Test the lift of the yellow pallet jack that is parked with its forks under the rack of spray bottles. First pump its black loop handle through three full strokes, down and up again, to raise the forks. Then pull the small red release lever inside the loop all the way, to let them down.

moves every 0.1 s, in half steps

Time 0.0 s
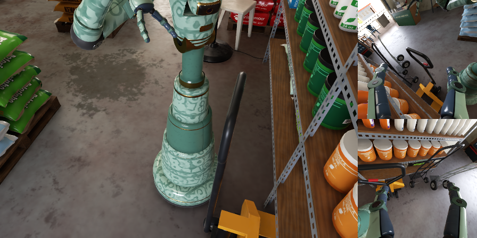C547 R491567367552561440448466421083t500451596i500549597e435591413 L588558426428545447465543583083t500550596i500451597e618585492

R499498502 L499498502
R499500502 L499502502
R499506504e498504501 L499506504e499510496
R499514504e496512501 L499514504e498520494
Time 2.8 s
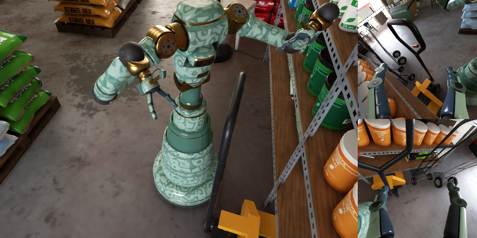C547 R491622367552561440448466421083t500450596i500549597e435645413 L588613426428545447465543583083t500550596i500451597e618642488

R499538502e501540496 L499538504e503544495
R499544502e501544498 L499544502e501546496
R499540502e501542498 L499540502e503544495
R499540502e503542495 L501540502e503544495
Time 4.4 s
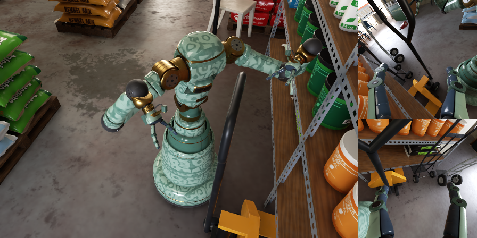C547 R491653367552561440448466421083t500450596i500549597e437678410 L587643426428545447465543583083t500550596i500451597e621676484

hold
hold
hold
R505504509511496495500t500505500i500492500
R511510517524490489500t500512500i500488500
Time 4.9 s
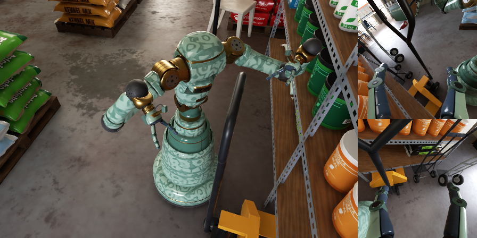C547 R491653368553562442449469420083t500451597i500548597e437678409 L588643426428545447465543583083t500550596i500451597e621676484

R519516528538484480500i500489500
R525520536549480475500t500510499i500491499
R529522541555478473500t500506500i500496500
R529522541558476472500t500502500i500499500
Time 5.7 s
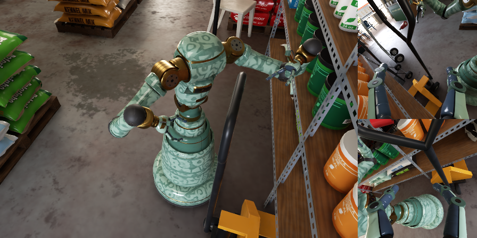C547 R503662385584551516483554418053t500466597i500529597e442688410 L588643426428545447465543583083t500550596i500451597e621676484

R528526538559474474500
R527526536559474474500
R529524533560474476500
R527524534560472476500
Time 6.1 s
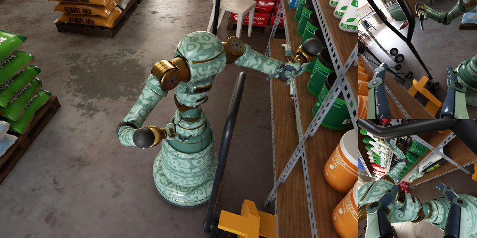C547 R510668393585519550510586450055t500467597i500533597e448698414 L588643426428545447465543583083t500550596i500451597e621676484

R527524534560470476500
R526522532558470477500
R526522530558470477500
R526520530558470477500
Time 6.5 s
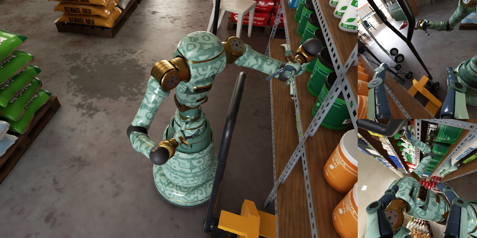C547 R515672399571478567533594497056t500467597i500533597e457709420 L588643426428545447465543583083t500550596i500451597e621676484

R527518527556468477500
R526518524555466475500
R527518519555466475500
R528516517555464475500
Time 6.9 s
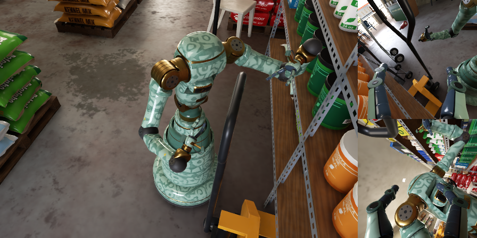C547 R521676404546438564544578545056t500467597i500533597e467717429 L588643426428545447465543583083t500550596i500451597e621676484

R529514512553462474500
R529514508550462473500
R530514504550460473500
R531514499548460471500
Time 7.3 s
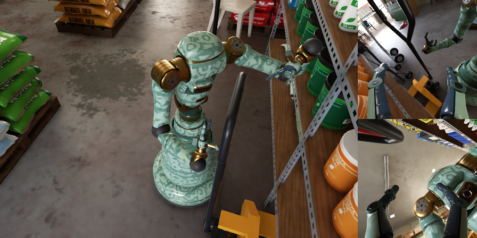C547 R527679405514410542537544582056t500467597i500533597e481721436 L588643426428545447465543583083t500550596i500451597e621676484

R533514492545458470500
R536514487545458468500
R538514480542456467500
R538514474539456463500
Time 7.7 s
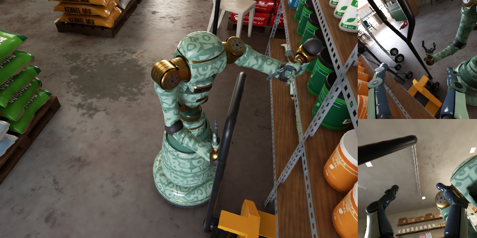C547 R535682402482402508513506599056t500467597i500533597e496722441 L588643426428545447465543583083t500550596i500451597e621676484

R536514466536458460500
R534516461535458456500
R529516456530460454500
R522514456526466453500e549476477
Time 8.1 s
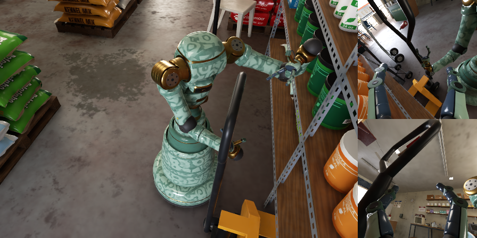C547 R542685394458412477483483597056t500467597i500533597e511718442 L588643426428545447465543583083t500550596i500451597e621676484

R514512462520474461500e532480476
R505510474512482471500
R500506487506492484500
hold
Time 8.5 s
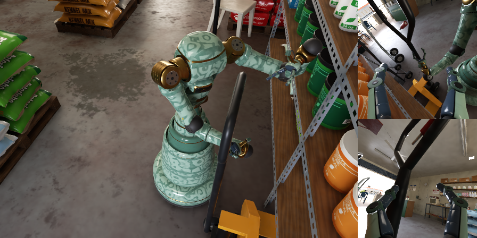C547 R545688387442430459461479590056t500467597i500533597e516715439 L588643426428545447465543583083t500550596i500451597e621676484

R496498499
hold
R498500499501498498500
R497504490505494488500
R496508478508490477500
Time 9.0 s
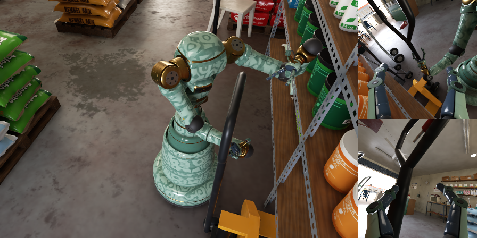C547 R545689385440433456458479589056t500467597i500533597e517714439 L588643426428545447465543583083t500550596i500451597e621676484

R493514469511488466500e517486480
R487516462513488459500e513486475
R477518459512490455500
R470520461509492453500t500505500i500495500
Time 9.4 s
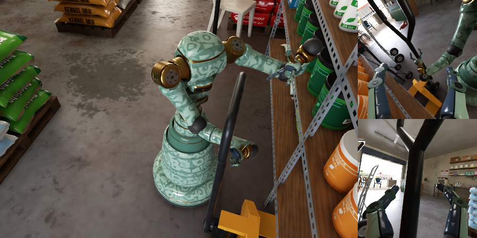C547 R542693377428456446446486583056t500467597i500533597e520712435 L588643426428545447465543583083t500550596i500451597e621676484

R464518465508492456500
R463516467509494462500i500495500
R468512476508496471500i500495500
R475508485504496478500t500507500i500490500
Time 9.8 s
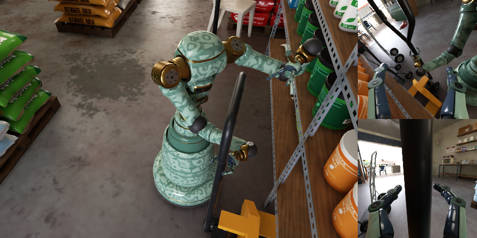C547 R535697370422481441440498580046t500471597i500528597e520712436 L588643426428545447465543583083t500550596i500451597e621676484

R483504492t500508500i500488500
Rt500495500i500488500
Rt500504499i500494499
Rt500517495i500480492
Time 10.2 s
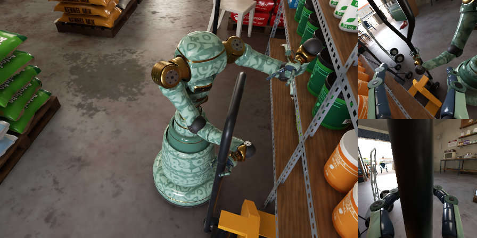C547 R533698369421486440439500579032t500473597i500516597e519712436 L588643426428545447465543583083t500550596i500451597e621676484

Rt500512500i500496500
Rt500505499i500494499
Rt500512495i500482491
Rt500505499i500495499
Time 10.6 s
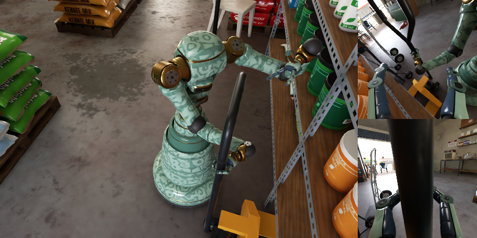C547 R533698369421485440439500579006t500488595i500505594e519712436 L588643426428545447465543583083t500550596i500451597e621676484

Rt500514495i500485492
R498498501499500498500t500495503i500513505
hold
hold
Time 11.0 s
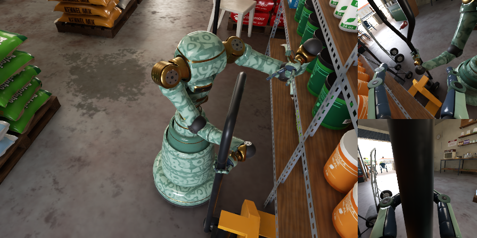C547 R533698369421486440439500579005t500490595i500506595e519712436 L588643426428545447465543583083t500550596i500451597e621676484

Ri500506502
hold
R494498502
hold
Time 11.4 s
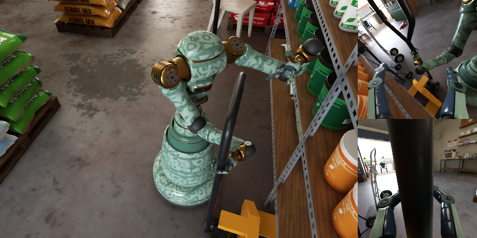C547 R533698369421486440439501579014t500487596i500512597e519712436 L588643426428545447465543583083t500550596i500451597e621676484

hold
hold
R488498503
R481498506499500498500
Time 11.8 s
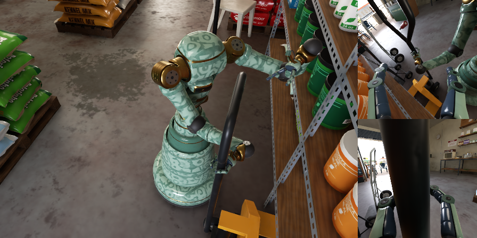C547 R531698369421486440439501579014t500487596i500512597e519713436 L588643426428545447465543583083t500550596i500451597e621676484

R469500509498500494500
R454502514498500492500
R429504521497500488500t500502500
R409506529495500485500t500503500e435532528 L494498502
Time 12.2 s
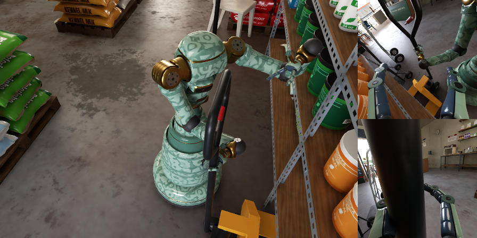C547 R521699373421490440439507579016t500485597i500512597e513717441 L588643426428545447465543583083t500550596i500451597e621676484

R397510533495500483500e424530531
R395514531495500483500t500504500e424524539
R393520534495500483500t500504500
R393524534495500483500
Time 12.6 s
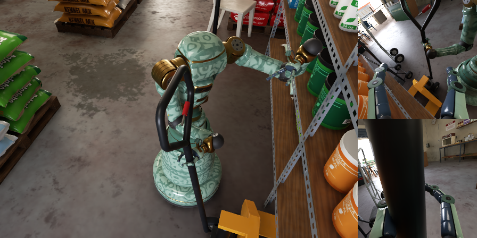C547 R502702379420497440441516579015t500486597i500512597e497722450 L588643426428545447465543583083t500550596i500451597e621676484

R395526531495500483500t500504499
R396530531495500483500t500504499
R397534533494500481500t500504499
R397538533494500481500
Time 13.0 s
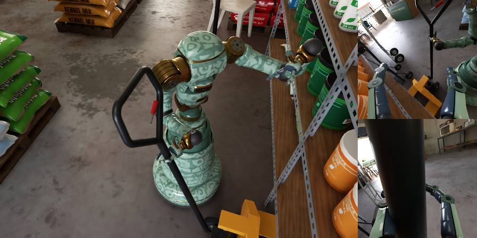C547 R479709386420507440444528578014t500488596i500512597e481721462 L588643426428545447465543583083t500550596i500451597e621676484

R398542530493500483500
R398544530493502483500e425468549
R400548530494502481500
R402552529494500481500
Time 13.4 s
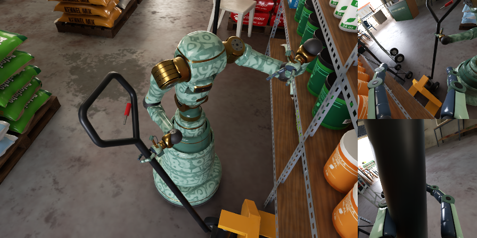C547 R459719392421514440449539576013t500488596i500512597e466715473 L588643426428545447465543583083t500550596i500451597e621676484

R404556529495500483500
R407560530495500483500
R409564529494500481500
R408566527494500481500t500502500
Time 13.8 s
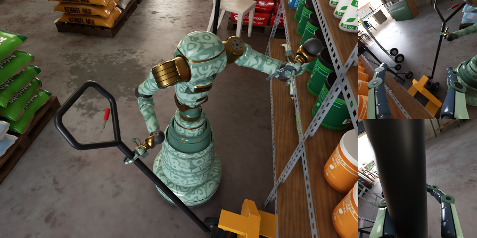C547 R441732398424522439454549574013t500488596i500512597e456706482 L588643426428545447465543583083t500550596i500451597e621676484

R410570527494500481500
R414572528495500483500
R416576527495500483500
R418578526494500481500e478492488
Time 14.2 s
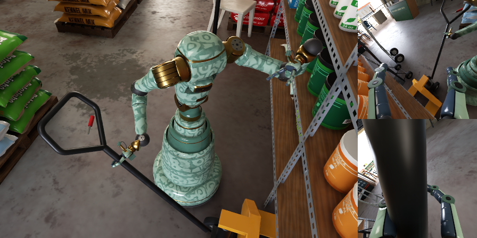C547 R424747403428529437461557572014t500487597i500512597e452702484 L588643426428545447465543583083t500550596i500451597e621676484

R420582526494500481500
R423584523495502483500
R427586522495502483500
R433582522495500483500
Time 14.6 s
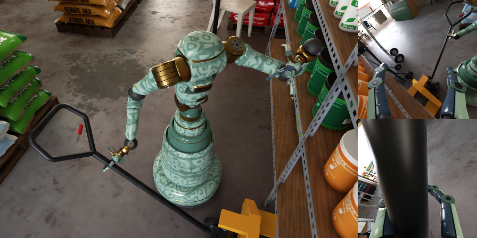C547 R410764408431535436469565570014t500487597i500512597e449703479 L588643426428545447465543583083t500550596i500451597e621676484

R447570518497500484500
R460552512498500488500
R475528507498500494500t500502499
R487512506
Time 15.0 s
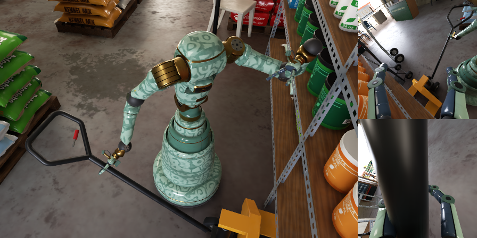C547 R404773409434539436473568569014t500487596i500512597e448706472 L588643426428545447465543583083t500550596i500451597e621676484

hold
hold
hold
hold
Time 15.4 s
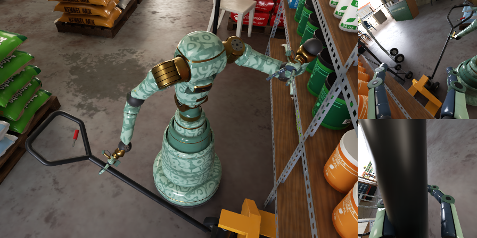C547 R404773410434539436474568569014t500487596i500512597e448706472 L588643426428545447465543583083t500550596i500451597e621676484

Rt500503500
R494504502
hold
hold
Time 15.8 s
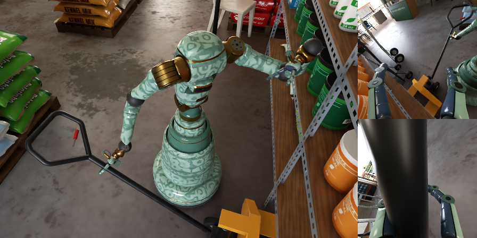C547 R404773410434539436474568569014t500487596i500512597e448706472 L588643426428545447465543583083t500550596i500451597e621676484

hold
hold
Rt500503500
hold
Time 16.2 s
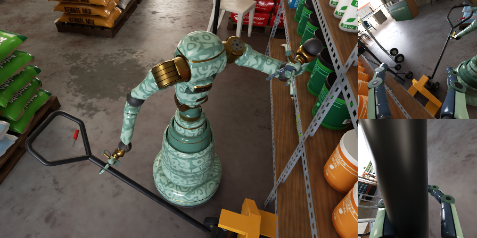C547 R404773410434539436474568569014t500487596i500512597e448706472 L588643426428545447465543583083t500550596i500451597e621676484

hold
hold
hold
hold
